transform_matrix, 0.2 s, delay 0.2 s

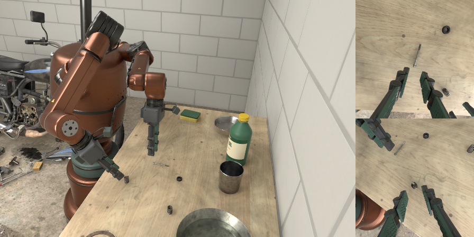R 432 -553 75, 35 36 -86, 71 -71 0, 36. L 516 -390 71, 0 -18 -98, 0 -98 18, 30. Camera 782 -1191 713, -18 84 -51, 97 23 3
right matrix: 0.611 0.708 0.353 0.432 0.611 -0.706 0.358 -0.553 0.503 -0.003 -0.864 0.075; gripper: 0.036
left matrix: 1.000 -0.001 0.000 0.516 -0.001 -0.983 -0.184 -0.390 0.001 0.184 -0.983 0.071; gripper: 0.030

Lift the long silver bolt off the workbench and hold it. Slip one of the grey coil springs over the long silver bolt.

right matrix: 0.611 0.709 0.353 0.442 0.611 -0.706 0.358 -0.540 0.503 -0.003 -0.864 0.049; gripper: 0.033
left matrix: 1.000 -0.002 0.004 0.515 -0.001 -0.985 -0.175 -0.394 0.004 0.175 -0.985 0.041; gripper: 0.016
